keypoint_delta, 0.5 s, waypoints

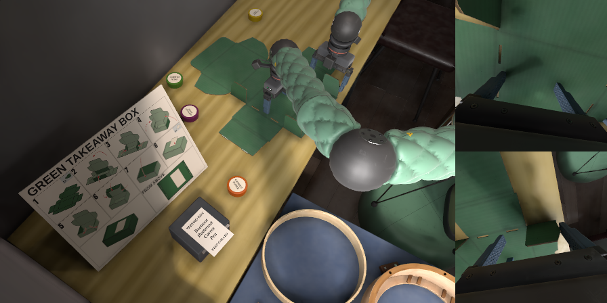R 339 926 883, -7 99 -8, 77 0 -64, 110. L 165 961 818, 0 100 0, 65 0 76, 99. Camera 976, 0 84 54, 100 0 0

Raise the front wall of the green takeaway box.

R478465519494499504500502497 L502516502499504498494497490
